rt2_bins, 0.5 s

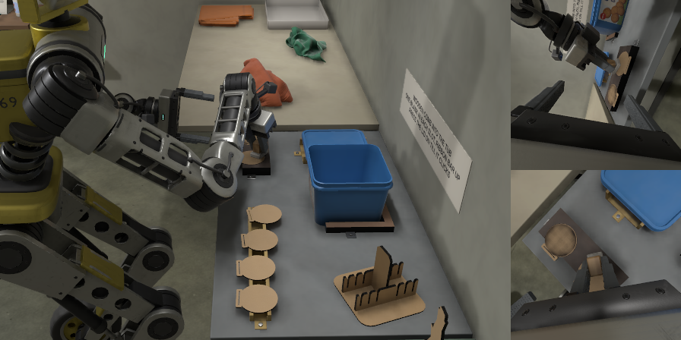R 446 99 50, 29 30 -91, 72 -69 0, 20. L 327 166 104, 95 -26 -14, -14 4 -99, 110. Base. Camera 176 -1055 716, 19 83 -53, 98 -22 0

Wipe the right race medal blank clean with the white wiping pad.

0 101 118 127 128 128 128 222 128 128 128 128 128 128 0 128 128 128
